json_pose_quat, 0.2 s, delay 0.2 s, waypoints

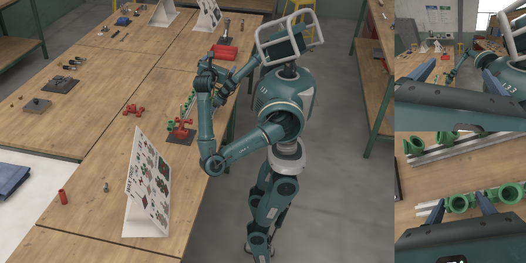R 388 -410 39, 50 -5 -87, -11 -99 -1, 70. L 310 74 587, -20 -98 -7, -95 21 -22, 110. Base. Camera 206 1471 1283, 11 -79 -60, -99 -15 1
{"right": {"position": [0.388, -0.410, 0.039], "rotation": [0.010, 0.965, -0.053, 0.257], "gripper": 0.070}, "left": {"position": [0.310, 0.074, 0.587], "rotation": [0.478, 0.398, -0.613, 0.487], "gripper": 0.110}, "base": [0.000, 0.000, 0.000]}

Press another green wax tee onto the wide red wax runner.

{"right": {"position": [0.388, -0.410, 0.040], "gripper": 0.030}}
